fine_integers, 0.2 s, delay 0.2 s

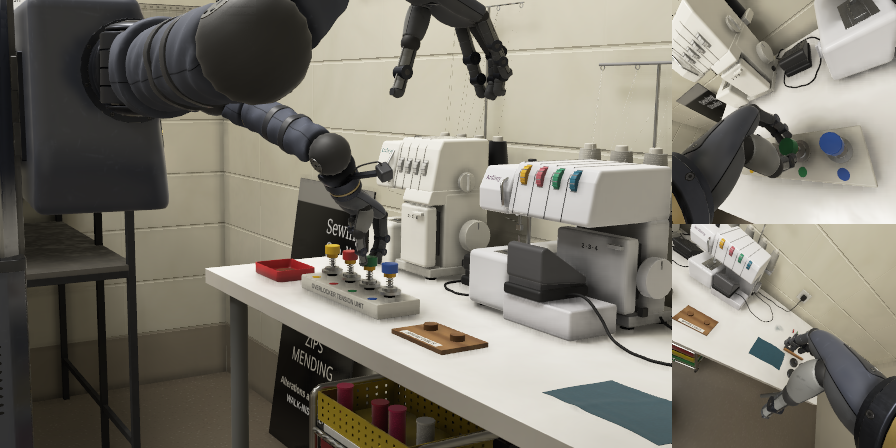R 380 -363 1138, 0 0 -100, 100 0 0, 96, tips 15 -12 123, 21 106 124, 4 106 125, -13 107 122, -28 104 102. L 565 179 831, 0 0 -100, -88 -48 0, 23, tips 16 -27 124, 23 -65 125, 7 -65 125, -9 -40 58, -21 -39 53. Base. Camera -169 -1252 1134, 42 90 -15, 91 -42 1
38007,-36253,113803,-22216,-22197,9,9600,1494,-1205,12306,2111,10565,12424,395,10633,12532,-1255,10669,12163,-2815,10436,10223,56517,17946,83083,-27031,15950,66,2287,1575,-2706,12427,2334,-6493,12546,653,-6493,12478,-944,-4005,5838,-2099,-3917,5285,0,0,0

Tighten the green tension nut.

38020,-36242,113800,-22225,-22203,16,9600,1492,-1200,12307,2112,10562,12425,393,10631,12533,-1256,10666,12164,-2815,10434,10224,56467,18010,83083,-18722,25284,-16,807,1608,-3759,12146,2265,-5958,12416,646,-6120,12358,-1040,-4175,5655,-2097,-4014,5150,8,0,-5
